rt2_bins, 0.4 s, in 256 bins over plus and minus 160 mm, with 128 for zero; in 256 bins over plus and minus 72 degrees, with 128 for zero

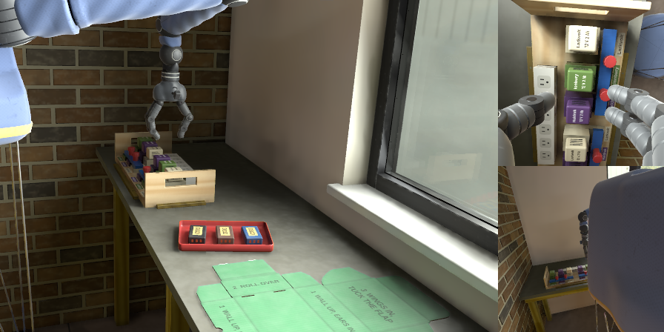R 641 -172 1071, -2 0 -100, -91 41 2, 64, tips 0 -44 176, 15 42 178, -15 43 178. Base. Camera -558 -1624 1518, 71 64 -28, 68 -73 6

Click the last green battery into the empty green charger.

1 128 128 128 128 128 128 149 128 128 128 128 128 128 128 128 128 128 128 128
